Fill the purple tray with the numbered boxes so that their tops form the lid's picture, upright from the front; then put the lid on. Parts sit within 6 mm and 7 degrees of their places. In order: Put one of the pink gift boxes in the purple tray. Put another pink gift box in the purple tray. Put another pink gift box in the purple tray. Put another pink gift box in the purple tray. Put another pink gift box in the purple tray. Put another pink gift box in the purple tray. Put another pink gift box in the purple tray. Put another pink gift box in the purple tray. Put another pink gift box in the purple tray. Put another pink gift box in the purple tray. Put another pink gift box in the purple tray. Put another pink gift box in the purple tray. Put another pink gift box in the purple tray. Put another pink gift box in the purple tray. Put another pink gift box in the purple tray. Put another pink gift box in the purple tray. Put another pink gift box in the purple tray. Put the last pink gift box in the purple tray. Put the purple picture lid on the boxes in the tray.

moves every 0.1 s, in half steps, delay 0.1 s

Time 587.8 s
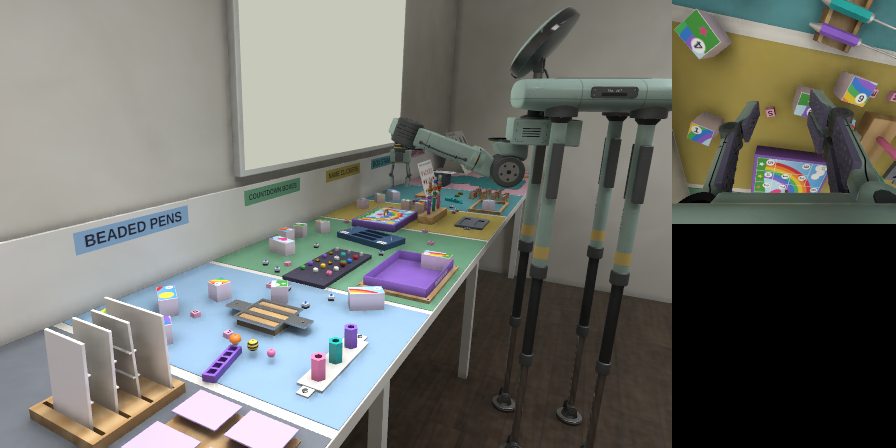C514 R570582758501600499596499471055e563522669

R496502613502464502500
R495502611502466502500
R495506611502464500500
R496520590502466500500
R496532564504474503500
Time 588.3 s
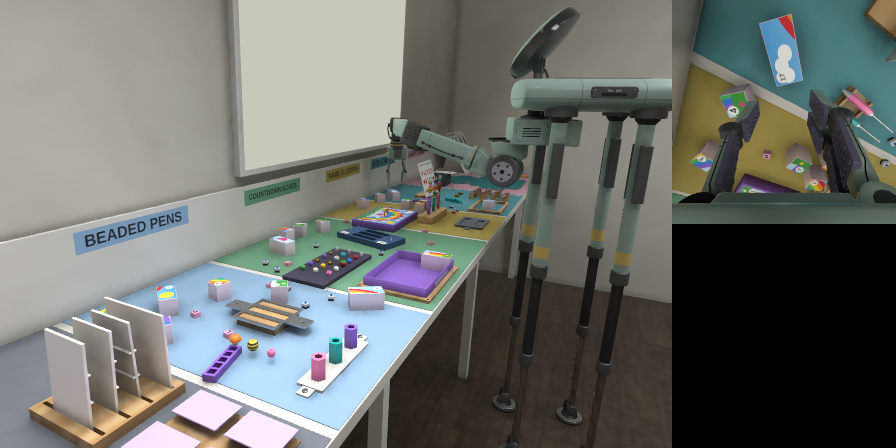C514 R570583789501600499600499504055e576527700

R494532540504482503500
R495524521502488502500
R494512509
hold
R498500500
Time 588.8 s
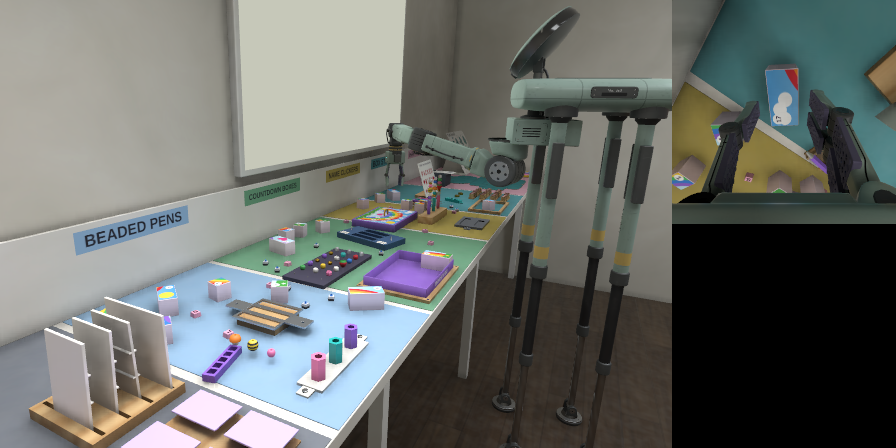C514 R569589800500600500598500520055e584532711

hold
R500502500500498500500
R500512498500494500500
R500526498500490500500
R500536498
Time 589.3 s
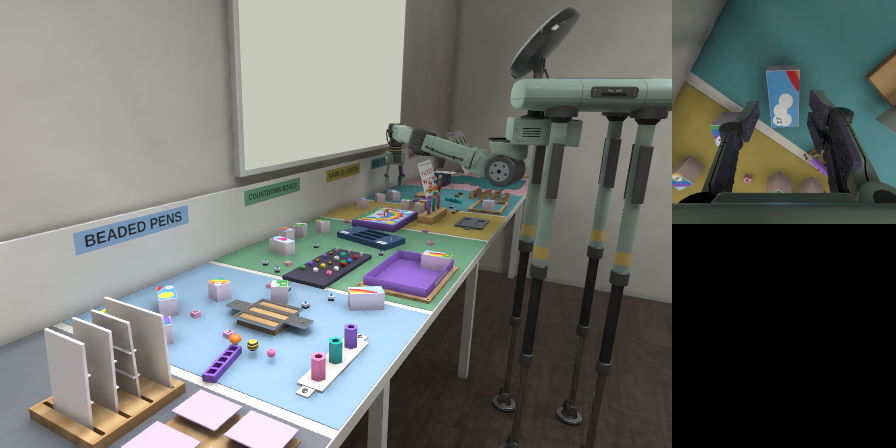C514 R569590799500600500598500521055e583533710

R500536498
R498526498
R498516500
hold
hold
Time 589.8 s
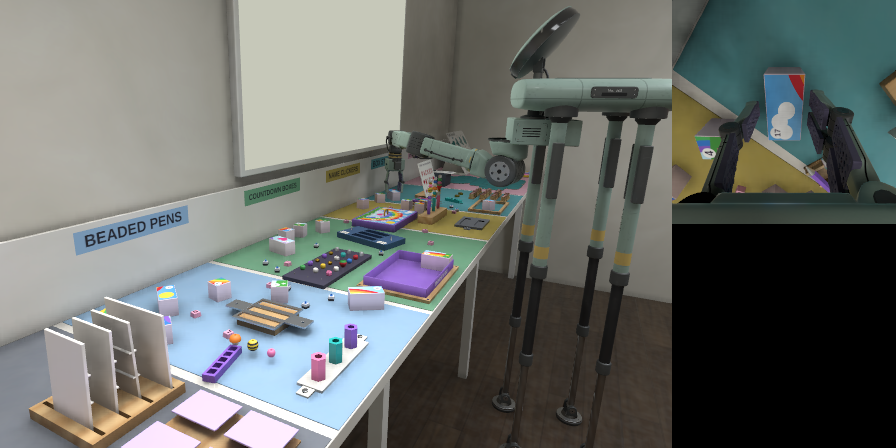C514 R569598799500600500597500524055e582536710

R500500500500500500481
hold
hold
hold
hold
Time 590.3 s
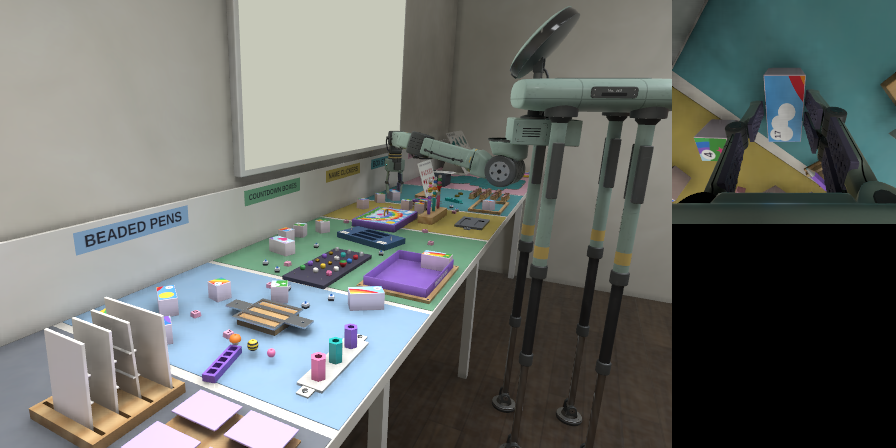C514 R569598799500600500597500524042e582536710

hold
hold
hold
R500486500
R500468498
R499444494
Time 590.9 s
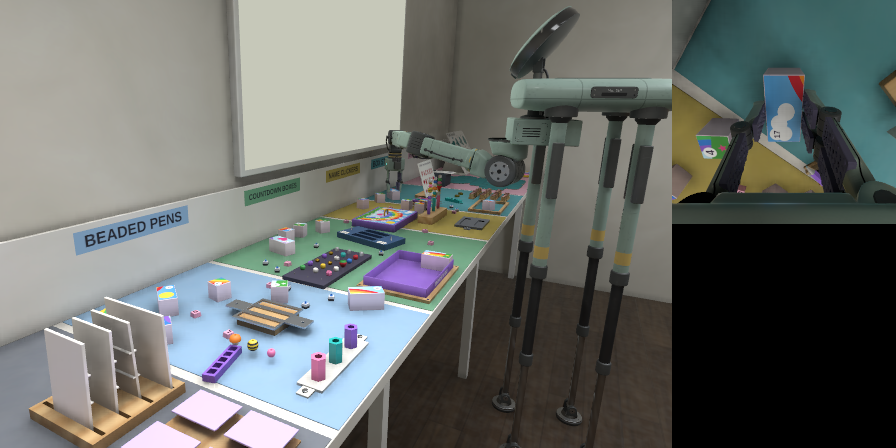C514 R569596799500600500597500524039e582536710

R497428481500502500500
R493428454500504500500
R489440425500508500500
R483466404500510498500
R482490394498508498500
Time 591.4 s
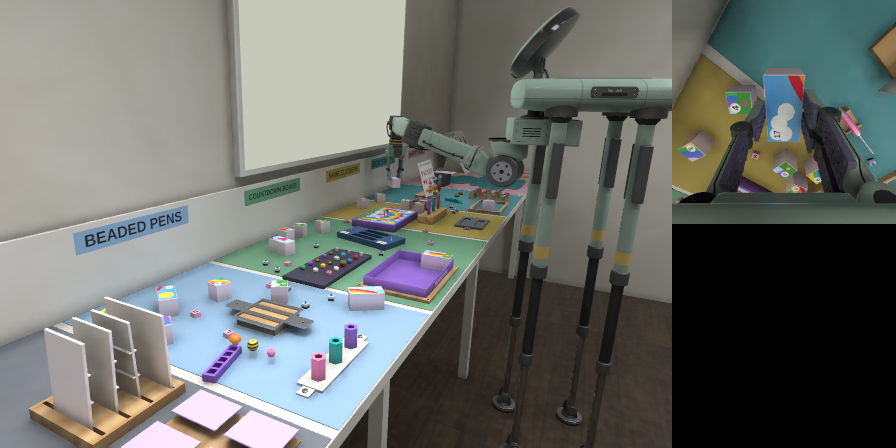C514 R567579787499600501598501520039e576525699

R483500390498508498500
R483500392498508498500
R483502390498508498500
R483502392498508498500e468512396
R481502390498508500500e472518394
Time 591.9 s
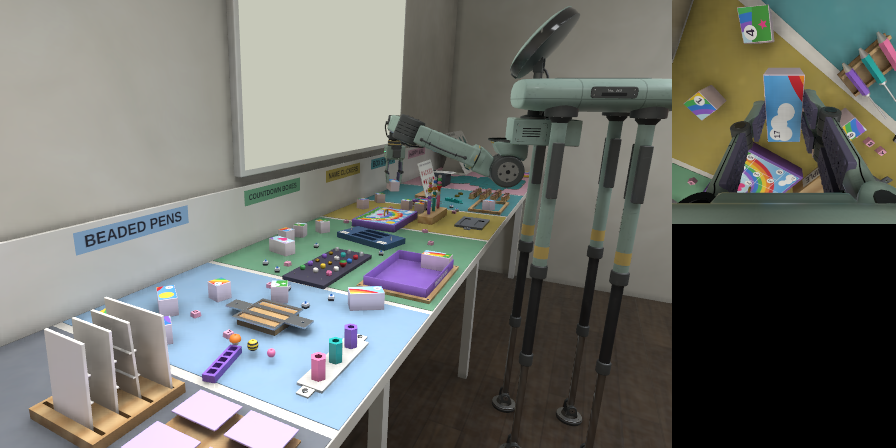C514 R563579757500600501599500513039e564519670

R481502390498508500500e482510394
R483500390498510498500
R483500392498510498500
R483500392498508500500
R483502392498508500500
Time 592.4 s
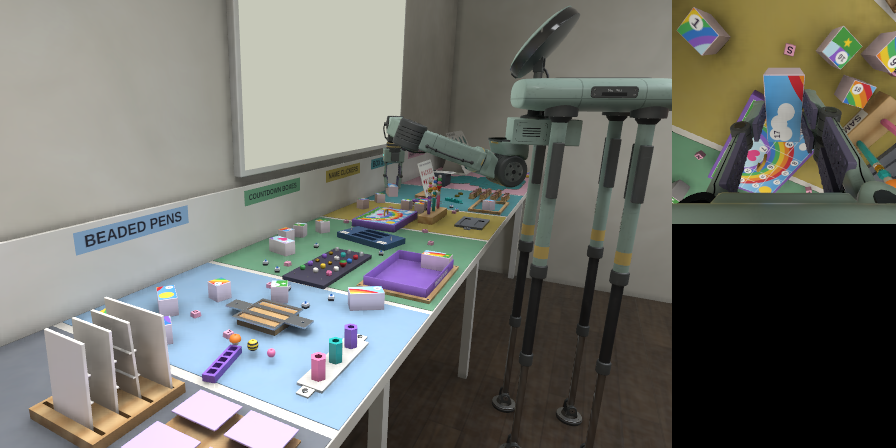C514 R558579728500600501600500504039e560522640

R483502390498508498500
R483500392498508498500
R481500390498508500500
R483500392498508500500
R483502392498508500500
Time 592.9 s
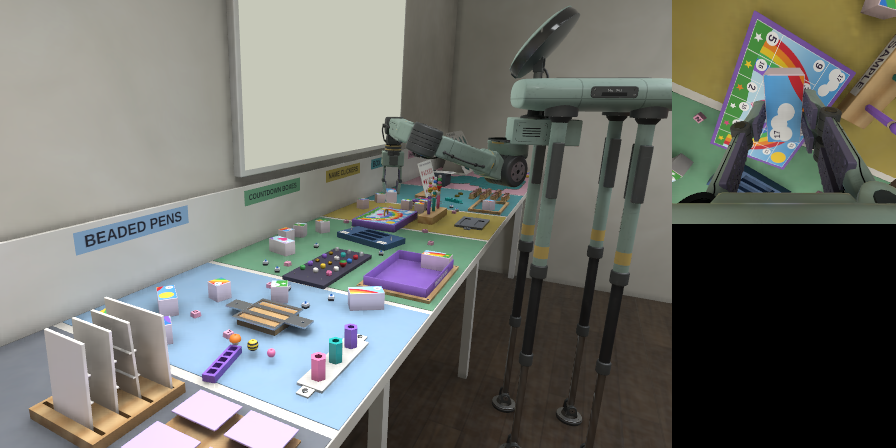C514 R554579698500600500600501497039e567524611

R481500392500510500500e557504408
R481500392500508498500
R483500390498508498500
R482500394498508500500
R482500394498508500500
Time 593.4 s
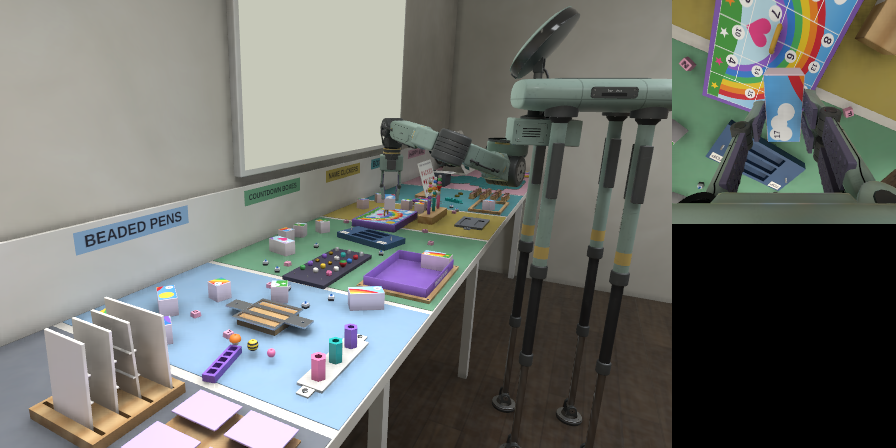C514 R549579668500600500599500488039e582527587

R481500390498508500500
R481500390500508500500
R483500392500508500500
R483500392498508500500e563508459
R483500392498510500500e560502467
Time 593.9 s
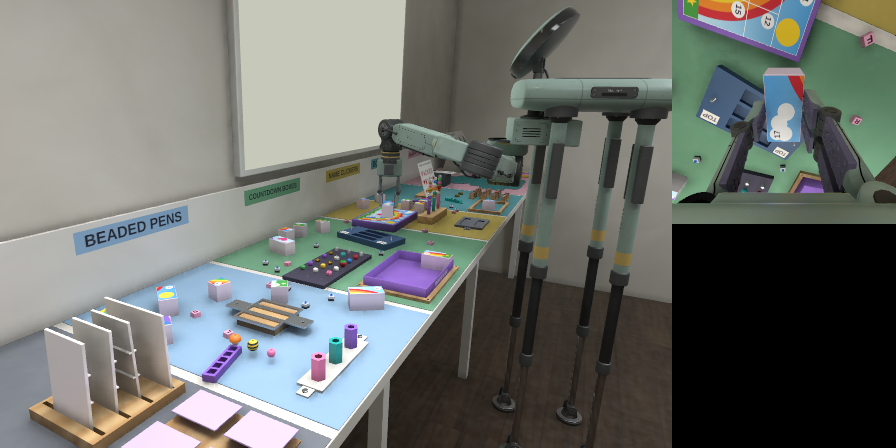C514 R544579638500600501598500481039e600533571

R482500394498508500500e557496473
R481500392498508500500e560480477
R481500390500508502500e555480482
R483500392500508502500e543500485
R483500392498508500500
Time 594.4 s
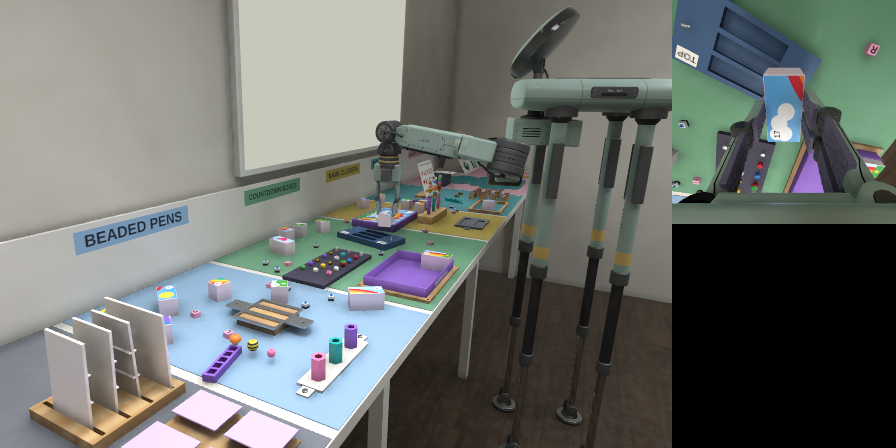C514 R540579609500600501596500473039e616531564

R483500392498510500500
R483500392498508502500
R483500392498508500500
R482500394500508500500
R480500396500508502500
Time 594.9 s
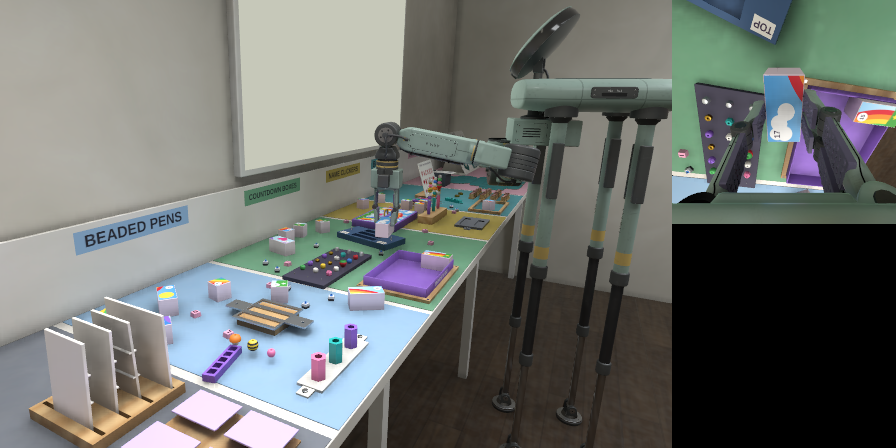C514 R535579579501600501594500465039e622534561

R481500392498508502500
R482500394498510500500
R482500394498510500500
R480500394498508502500
R480500398498508502500
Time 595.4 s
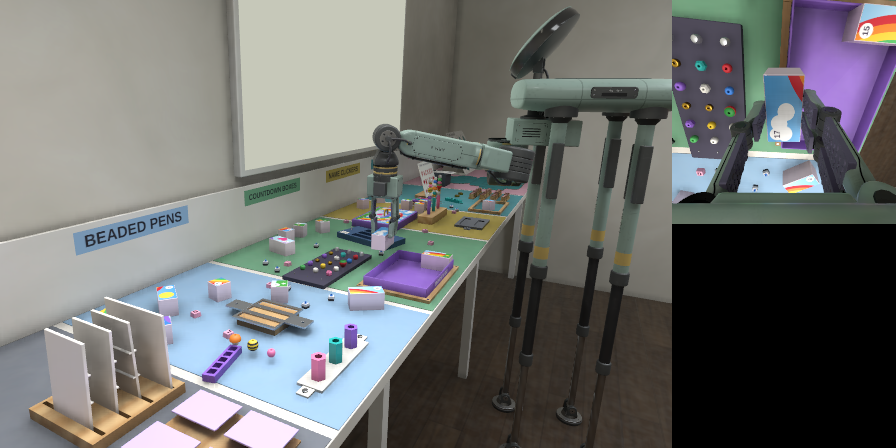C514 R531579549501600501590500457039e619535562

R482506410498508502500
R485512431498508502500
R490520462
R496522489498502500500
R498516500
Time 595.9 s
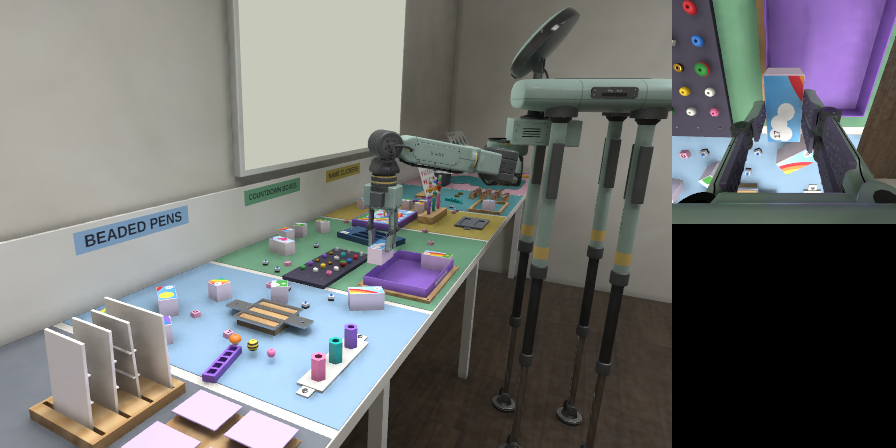C514 R528582531500600501588500452039e610536565

R498504502
hold
hold
hold
R498506500
R498516500
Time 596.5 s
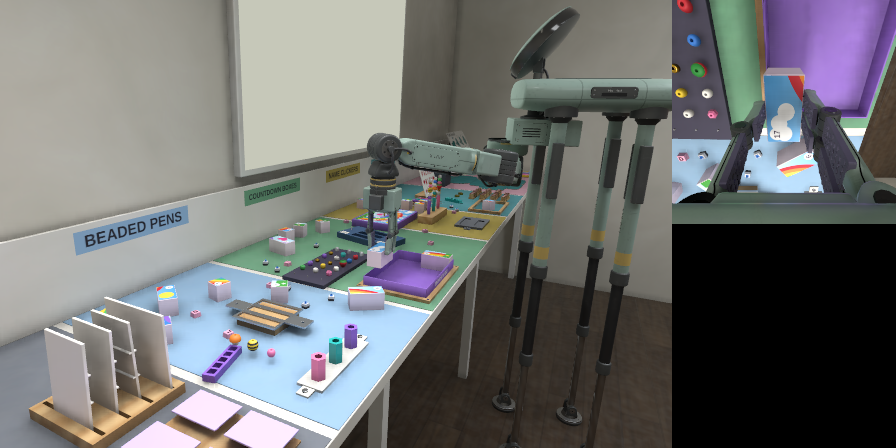C514 R528583531500600500588500452039e610537565

R498534500
R500548500
R498552500
R496542499
R496526501
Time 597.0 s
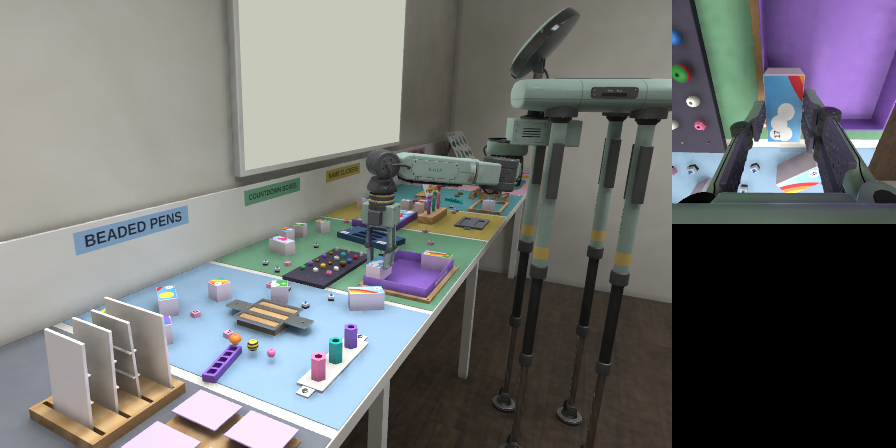C514 R527594530500600500588500452039e610542564

R498514500
R500504500
hold
hold
R500500500500502500510
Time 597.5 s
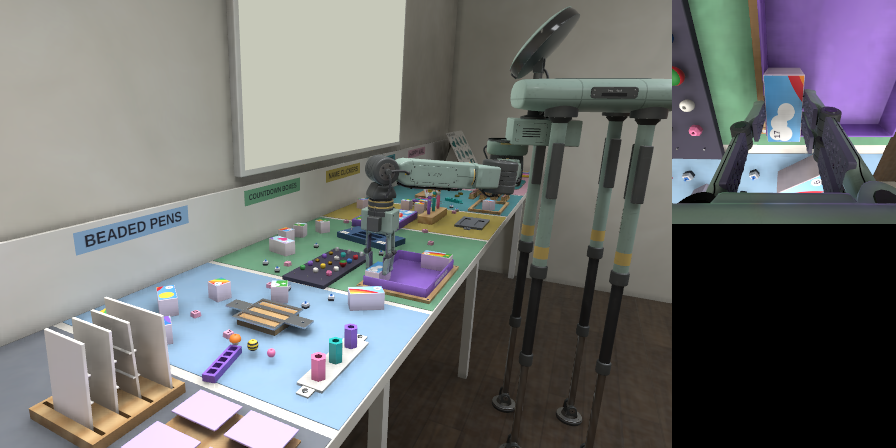C514 R527597531500600500588500452039e610544564

R500500500500502500505
R500500500500500500500
hold
R500498500
R500486500
R503470505500498500500
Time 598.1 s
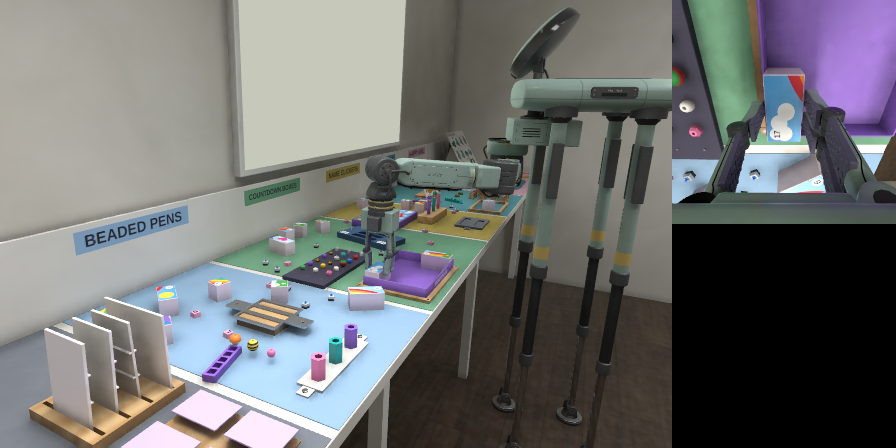C514 R527597531500600500587500451044e610544564

R514456525500494500500
R527452547500492500500
R539466573500488500500
R543486590500486500510
R543498602502486500500
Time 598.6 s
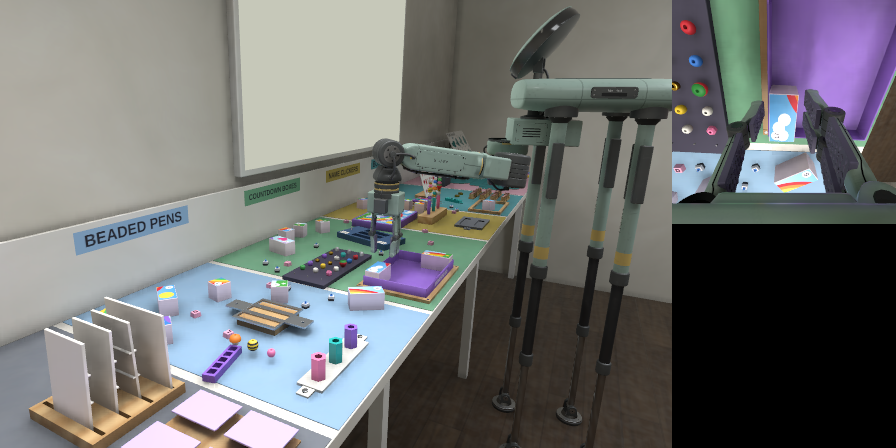C514 R532587540500600499590500457044e619539561

R538500605502488498500
R533502609502488498500
R529502612502486498500
R523502609502486498500
R519500610502488500500
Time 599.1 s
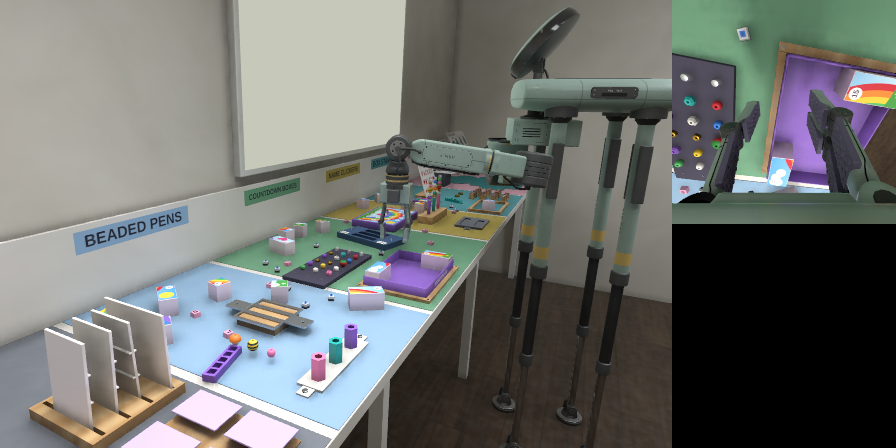C514 R542587569500600499595500469054e631538559

R519500612502488500500e488502502
R517500612502486498500
R514502614502486498500
R512502613502488500500
R511500611502488500500
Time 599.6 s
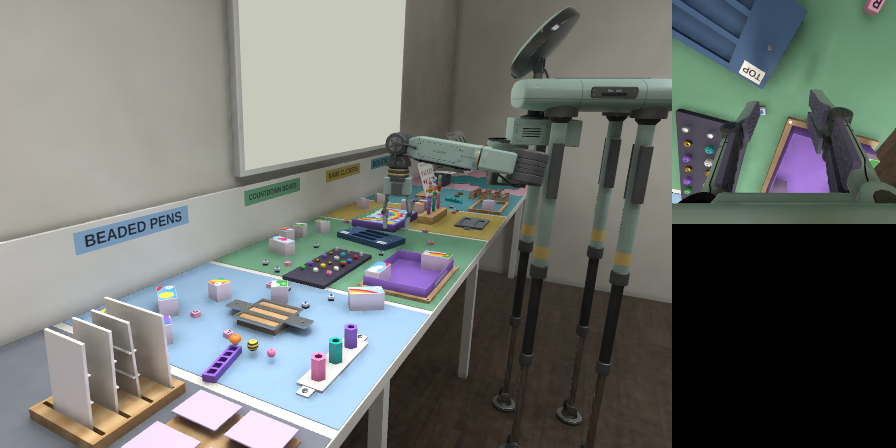C514 R546587599500600499598500480054e627537560

R509500613502488498500
R509500609502488498500
R511500611502488500500
R511500613502486500500
R511500611502486500500
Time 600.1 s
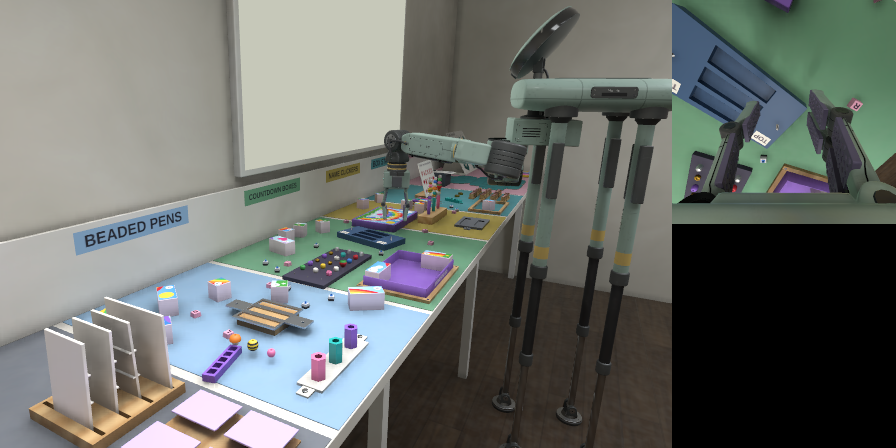C514 R549587629500600499600500492054e612532565

R511500609502488500500
R513500607502488500500
R515500608502488500500
R519500610500488500500
R522500607500488500500
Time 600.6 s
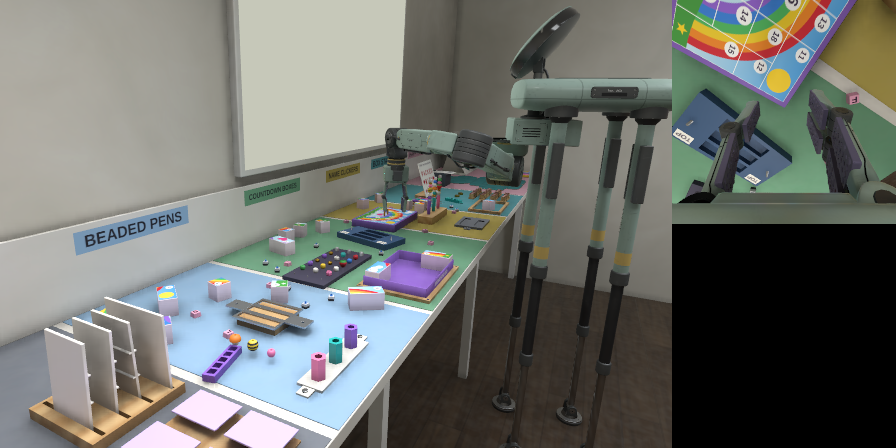C514 R552587659500600500600500504054e592526578

R524500607502488500500
R530500608502486500500
R532500604502488500500e441500578
R538498605502488500500e438518585
R543500602502486500500e448510589
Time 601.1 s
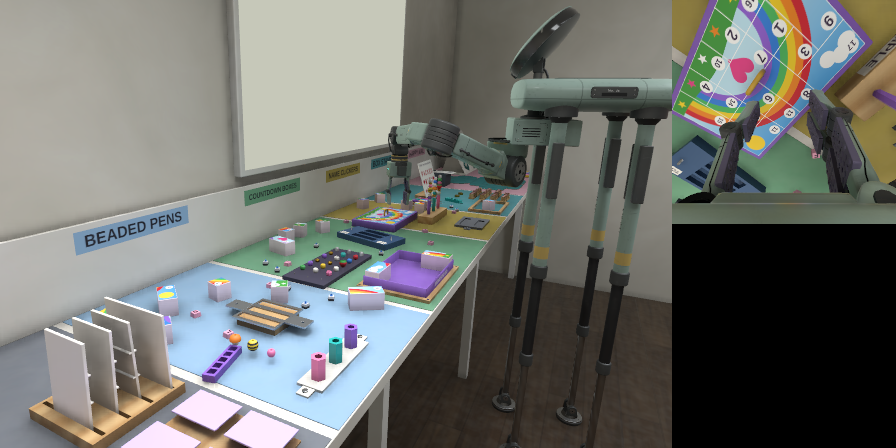C514 R560587689500600499599500516054e574521600

R550500597502486500500
R556500592502488500500
R563500589500488500500e465514596
R568500584500488498500e469522594
R579500579502488498500e483504596
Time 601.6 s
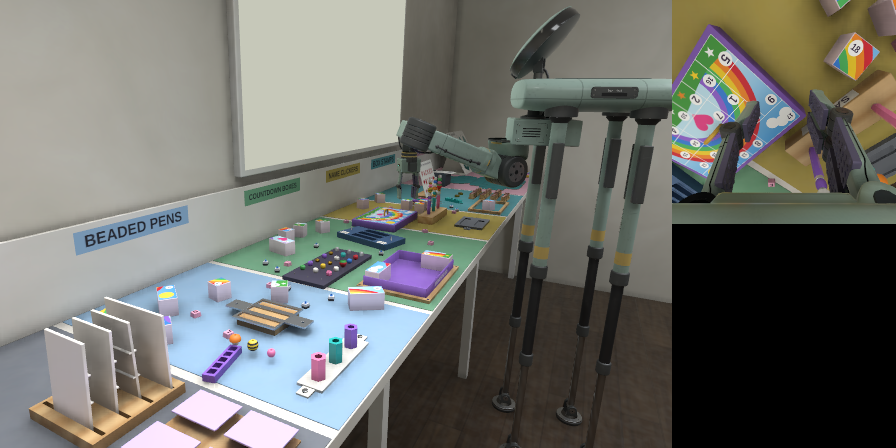C514 R574587715499600499596501528054e563522626

R582500572502488500500
R591500565502488500500
R590500557500486500500e498512593
R595500549500486500500e500520591
R600500544502488498500
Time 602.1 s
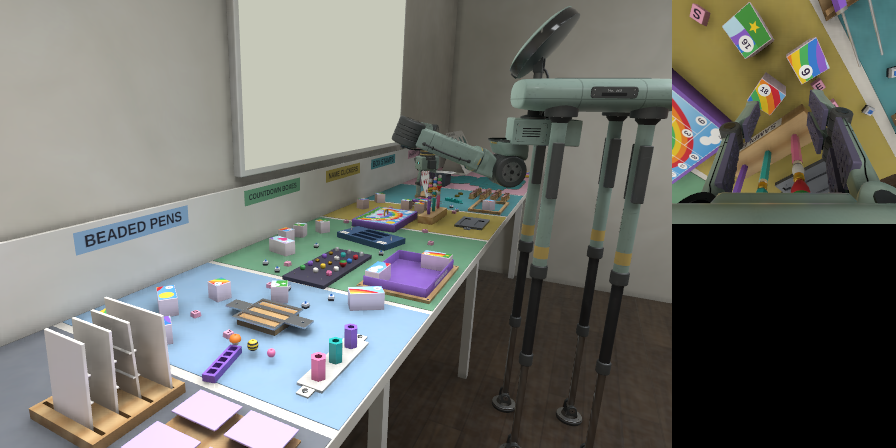C514 R597587735500600499592501540054e560522653

R604500537502488498500
R606500531500488500500e522502591
R607500527500488500500e524516593
R608500523500486498500e533506588
R609500517500486498500e542490582
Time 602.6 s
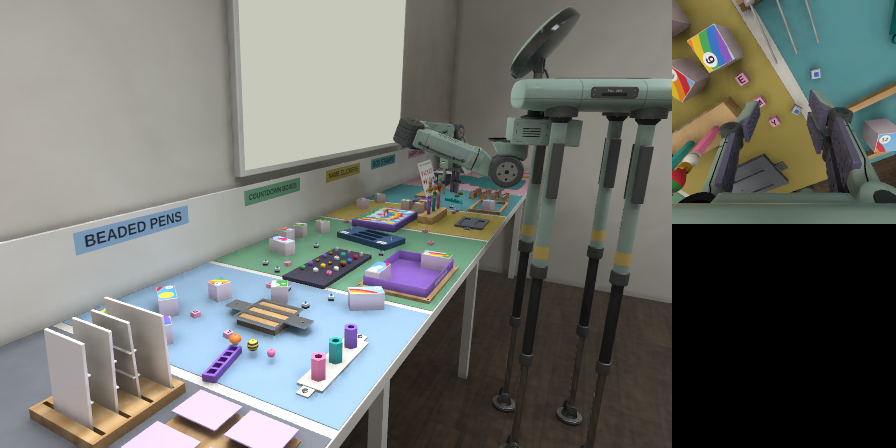C514 R625587745499600500587501550054e565522678

R612500512500488500500e550490583
R608500507502488500500e547516584
R606500507502488498500e550518579
R597504503500488498500e554504567
R581508501500488498500
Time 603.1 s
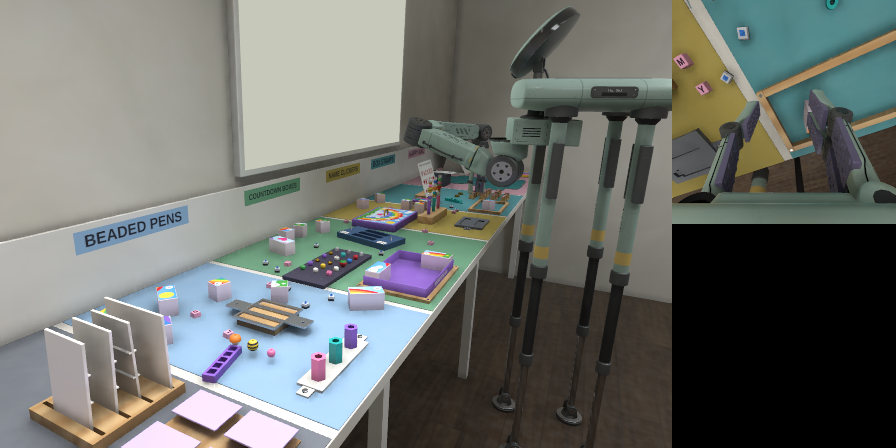C514 R655587748499600500580500560054e578523701

R555508499500490498500
R533508499500494500500
R514506500
R504502501
R500500500500500498500
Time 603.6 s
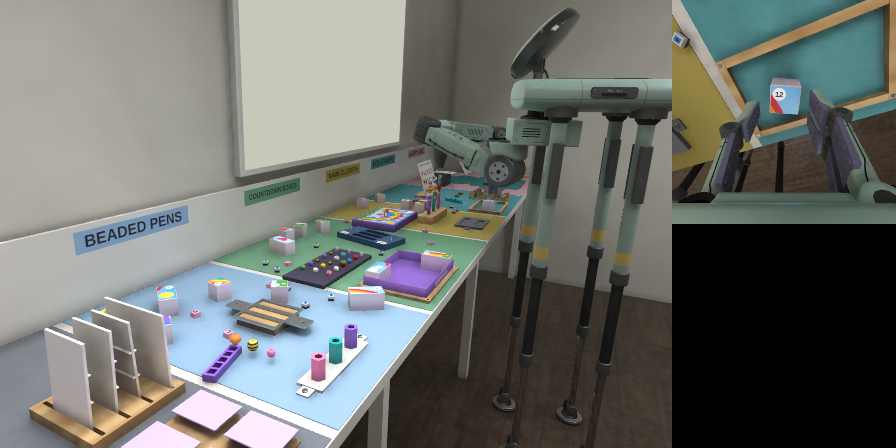C514 R669589748499600500575501566054e588522710

hold
R498502500
R498514502500508500500
R499526506500514500500
R499534504500510500500
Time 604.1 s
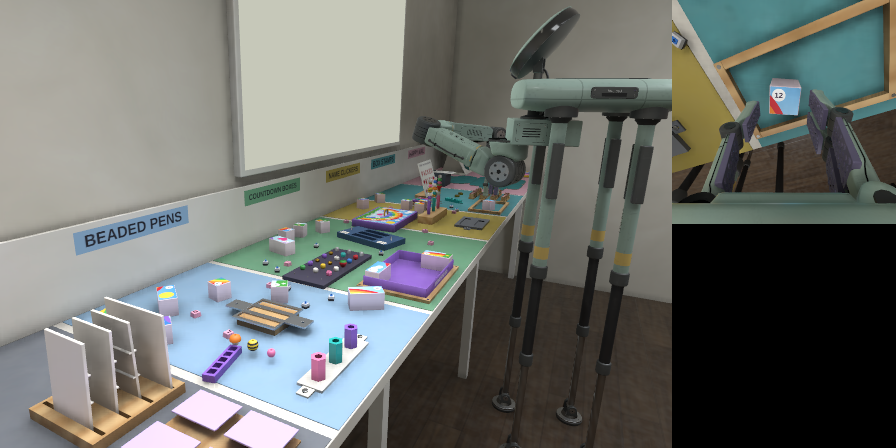C514 R669590748500600500577500564054e587523710

R500536500
R500526500
R500516500
R500508500
hold
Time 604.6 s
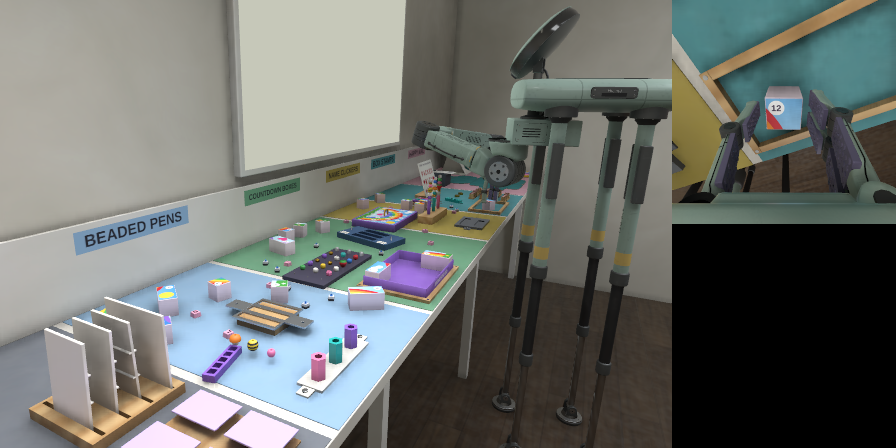C514 R669598749500600500579500561054e587526711

hold
R500500500500500500482
hold
hold
hold
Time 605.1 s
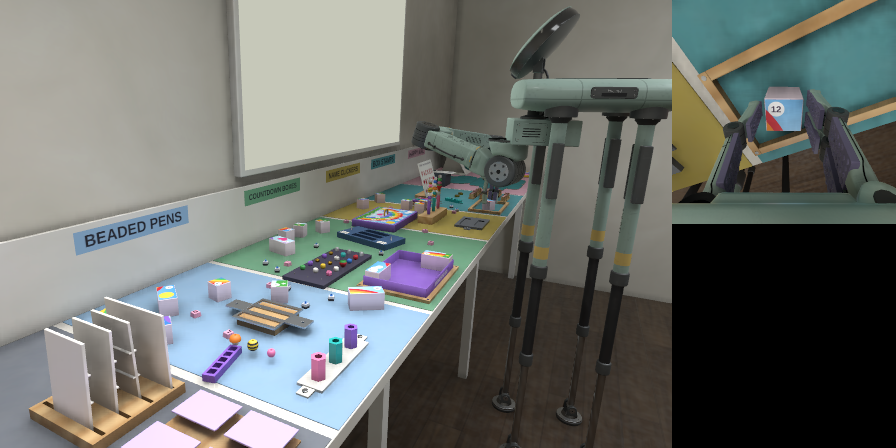C514 R669598749500600500579500561045e587527712

hold
hold
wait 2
R500484500
R498466500
R492444501
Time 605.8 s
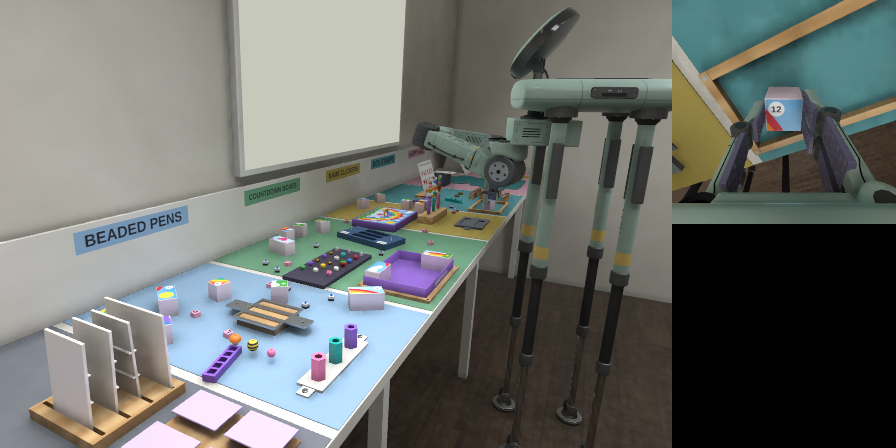C514 R669597749500600500579500561039e587526711

R482428501
R453430503500498500500e473478463
R424446504500496500500e455490448
R404470505500494500500e447502439
R396490502498494502500
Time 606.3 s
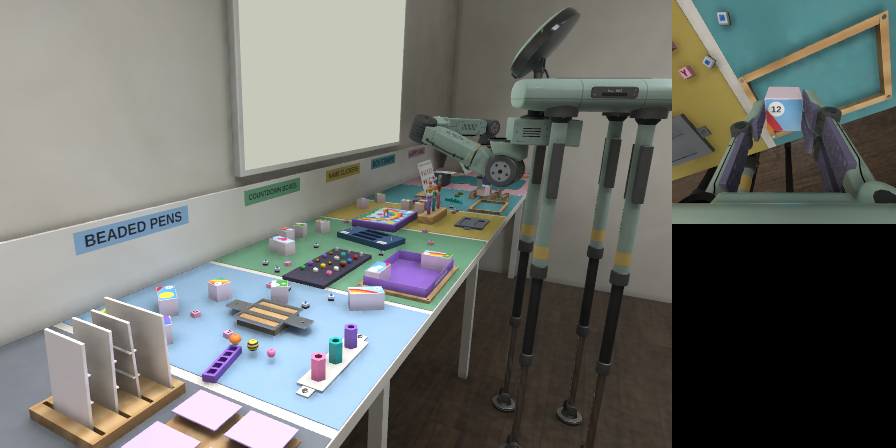C514 R659580749500600501578499562039e581520702

R393500499498494502500
R391500495500496500500
R392500489500496500500
R391500485500494502500
R396500482e465518428
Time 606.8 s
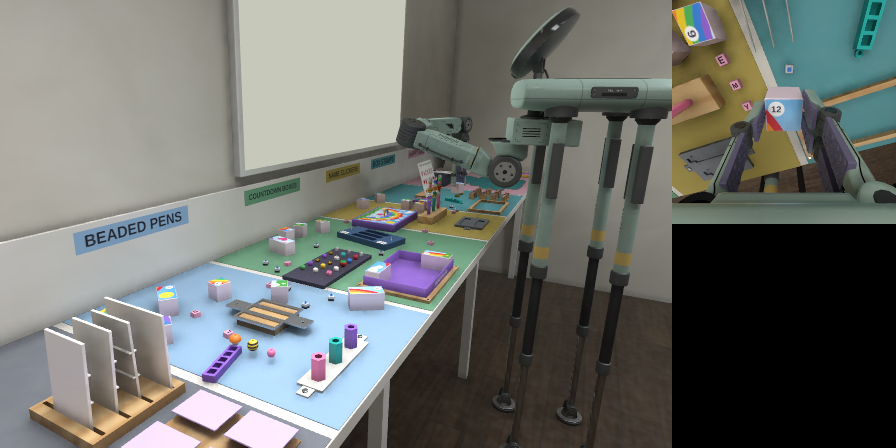C514 R629579748501600500575499566039e567524682

R395500475500496502500
R396502467500494500500
R401502460500494500500
R407500451500496502500
R408500443500496502500
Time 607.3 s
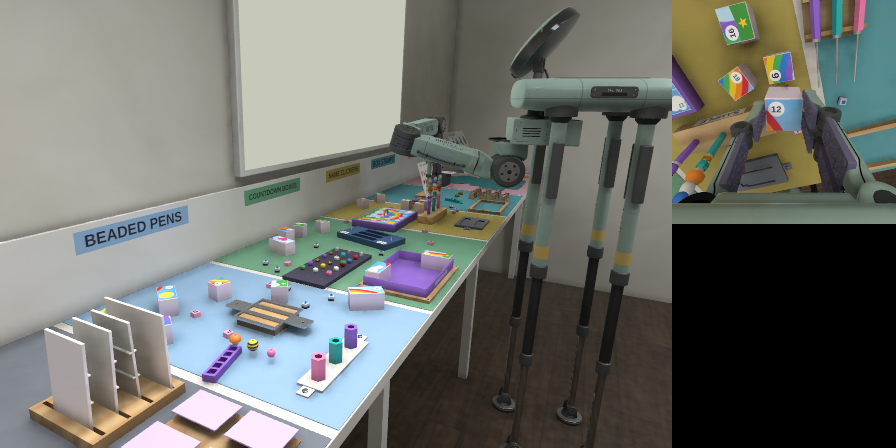C514 R601579740501600500572499569039e559528660

R417500434500496502500
R423500423500494500500e499518403
R433500414498494500500e504520397
R442500408498496500500e514510397
R452500403498496502500e528486389
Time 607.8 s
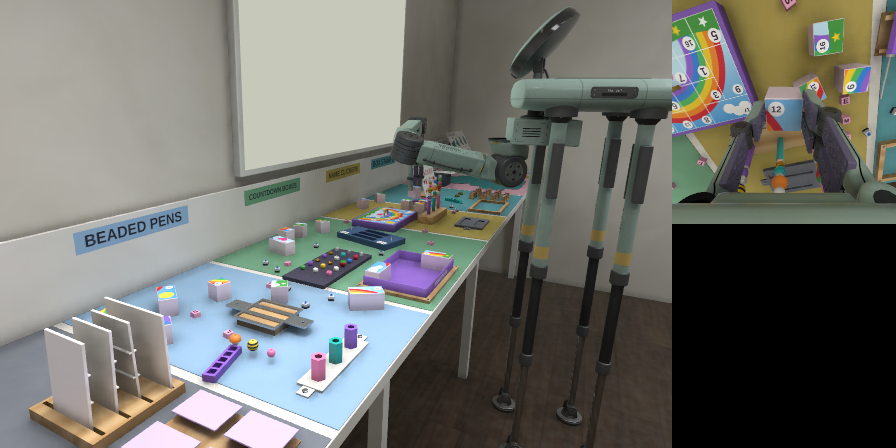C514 R579579721500600501569499573039e558533634

R461500401500494502500e538484391
R468500394498494500500e542502389
R478500395498496500500
R484500396498496500500
R488498395498494500500e570488400
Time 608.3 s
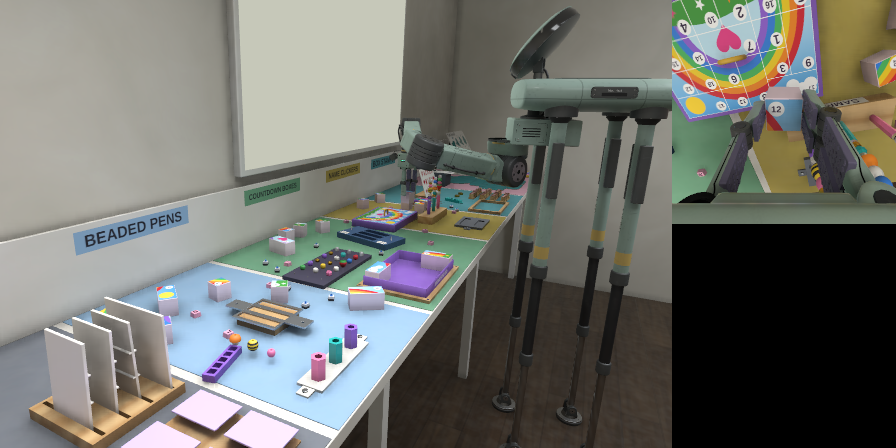C514 R569579693500600501565500576039e568533603

R491500391e582484402
R495500392500496500500
R497500390500494498500e595504414
R499500391498494500500e603490423
R501500393498496500500e599502437
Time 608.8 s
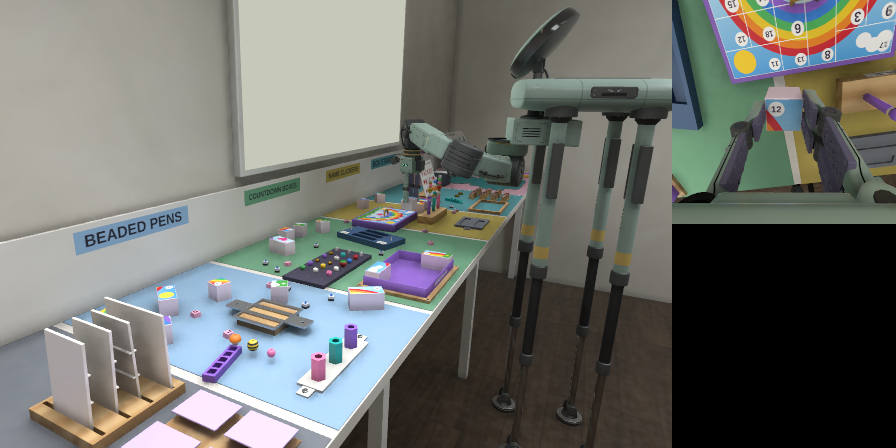C514 R567579663500600501562499579039e591533577

R501500393498496500500e606500442
R501500391498494500500e611490453
R501500393498494500500e605496462
R501500393498496500500e603488474
R499500391498496500500e598494479
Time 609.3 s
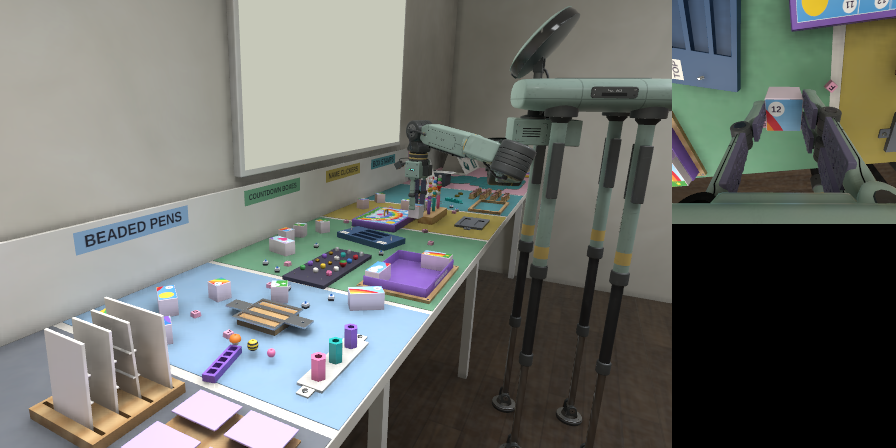C514 R567579633500600501558500582039e621533562

R499498391500494500500e585508485
R495500392500494500500e576500492
R492500394498496500500e565482500
R489498393498496500500e551492500
R485500392498494500500e533506499
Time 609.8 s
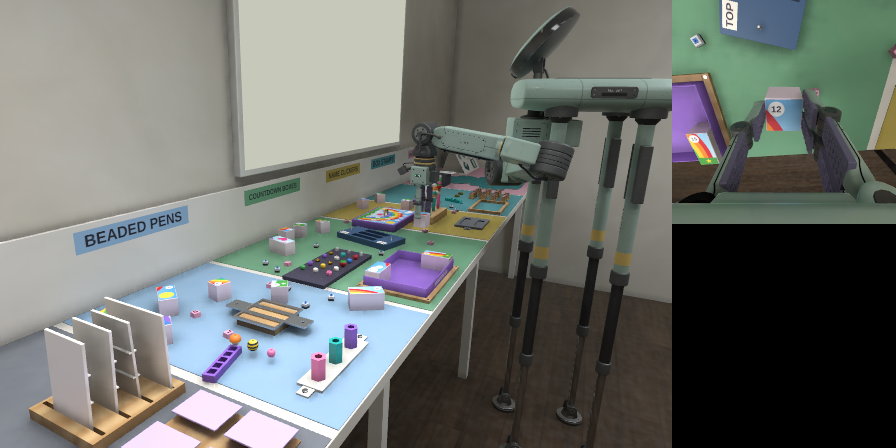C514 R567579603500600501554499584039e644532559

R478502395498494502500
R470500394498494502500
R465500399
R464506417498496500500
R466514434498494500500
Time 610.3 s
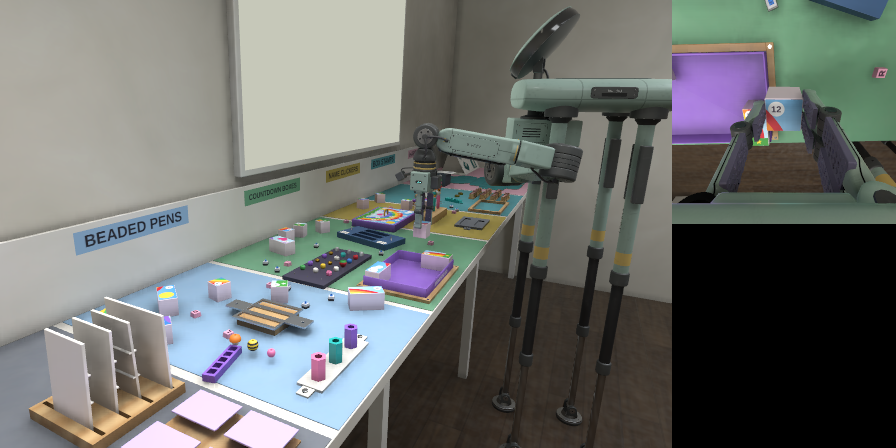C514 R561579574500600501550499586039e648534558

R477518466
R489522490
R498514502
hold
hold
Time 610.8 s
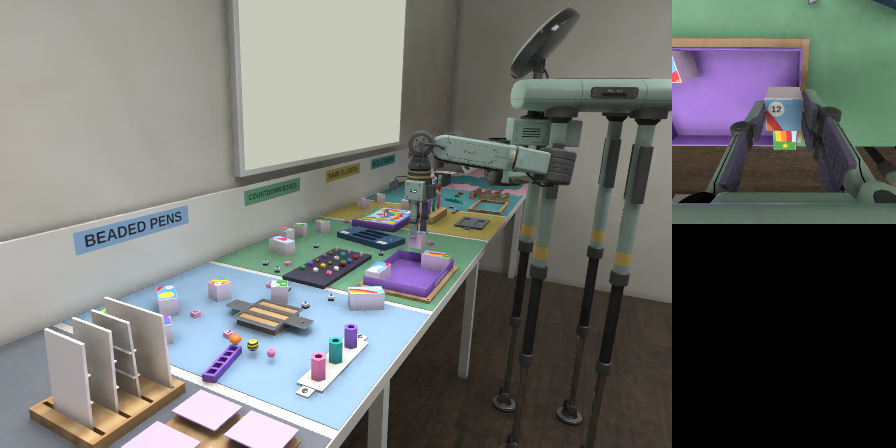C514 R556584565500600500548500588039e645536558

R500508502
R500518502
R500534500
R500546500
R502548500
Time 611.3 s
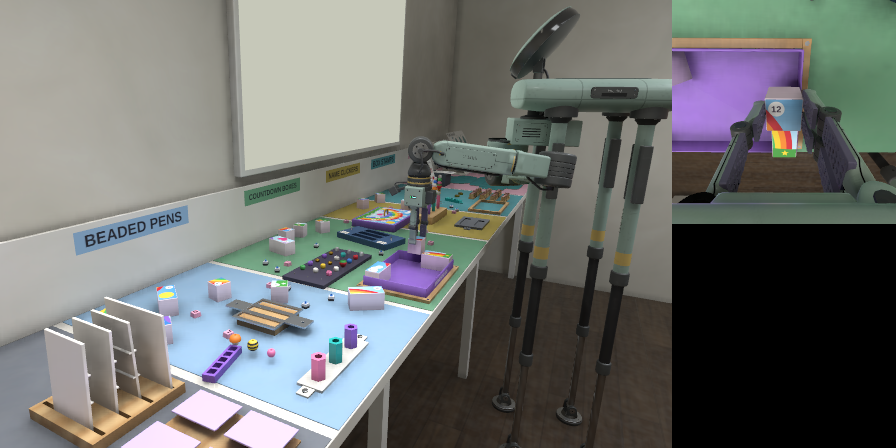C514 R556589566500600500548500588039e645538558

R502542500
R502528502
R502516502
R500506500
hold
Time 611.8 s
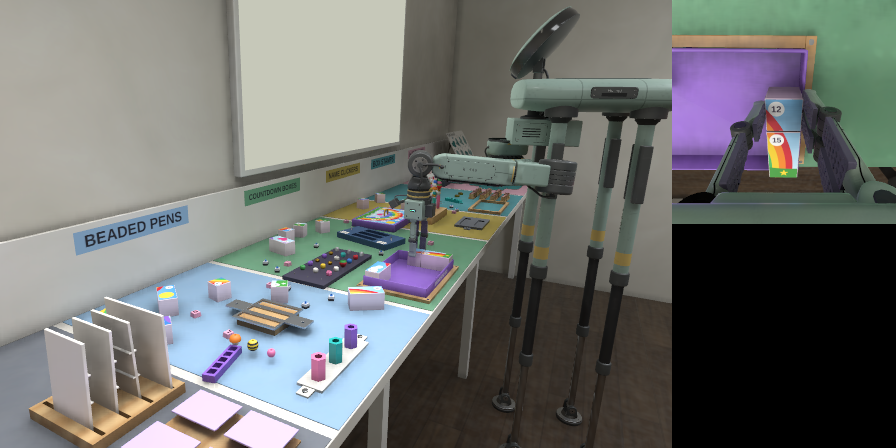C514 R557597566500600500548500588039e646543557

hold
R500500500500500500510
R500500500500500500505
hold
hold
R500492500
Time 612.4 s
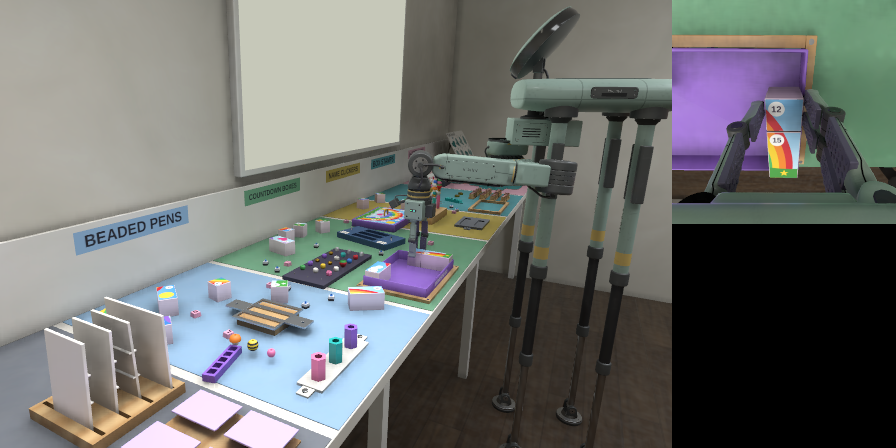C514 R557597566500600500548500588044e646543557

R498480502
R490464511500494500500
R477454529500486500500
R462458551500478500500
R445476568500472500500
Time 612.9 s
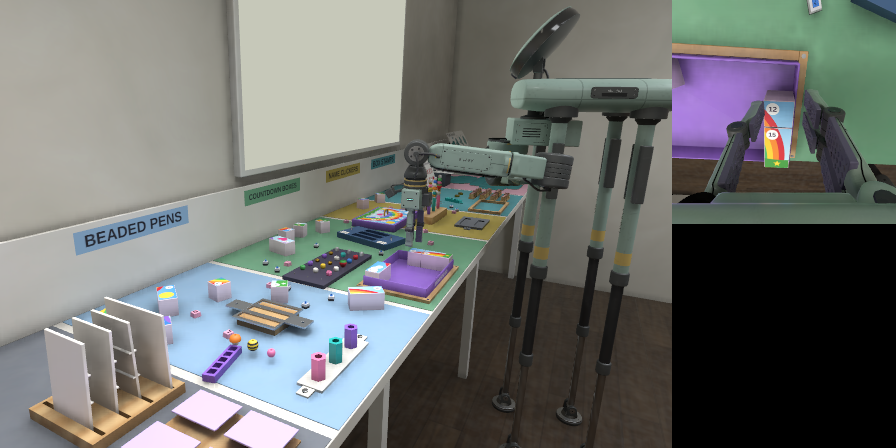C514 R553589570500600500542500591044e643539558

R435490581500470500510
R434498583500472500500
R434500583500472500500
R434500583500474500500
R432500584500474502500
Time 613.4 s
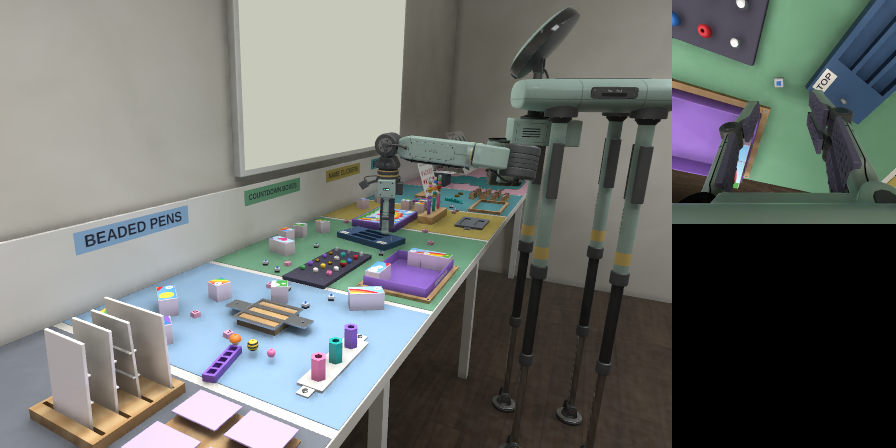C514 R535587592501600500516500599054e623534561

R434500583500474502500
R434498583500474502500
R434500583500474500500
R434500583502474500500
R432500584502474502500
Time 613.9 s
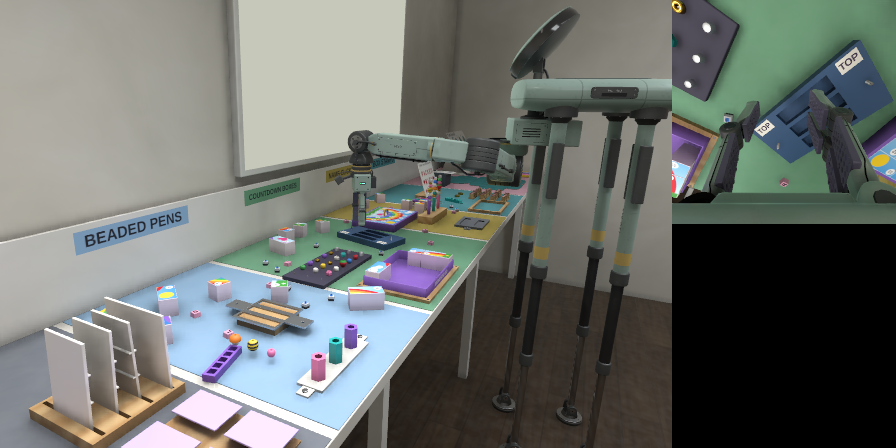C514 R517587615501600500491500600054e599531572

R432500584500472502500
R434500585500472502500
R434500583500474502500
R432500584500474502500
R439502575500474502500
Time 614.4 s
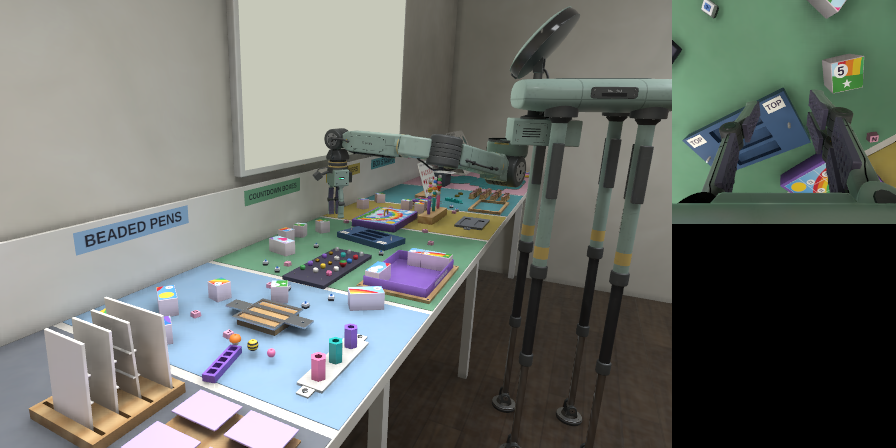C514 R499587637501600500466500594054e578530590

R447508565500474502500
R463510545500478502500
R475510530502484502500
R488506514502492502500
R495502503
